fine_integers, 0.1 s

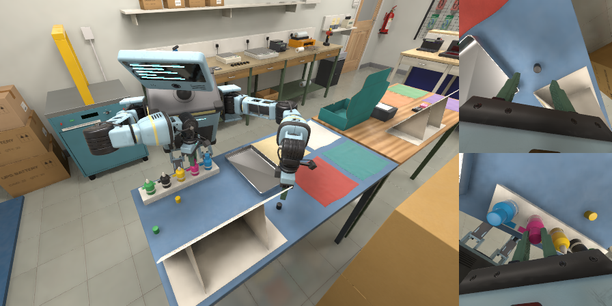R 349 -19 108, 0 -1 -100, 86 -50 0, 22. L 629 298 108, 0 0 -100, 87 -49 0, 60. Base. Camera 1089 -61 740, -75 22 -63, 29 96 -1
34866,-1880,10791,27200,15629,-111,2182,62918,29828,10808,27068,15923,61,6034,0,0,0

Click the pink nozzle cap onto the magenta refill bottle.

34862,-1874,10726,27197,15635,-103,1,62901,29850,10813,27069,15924,58,6034,-13,22,0
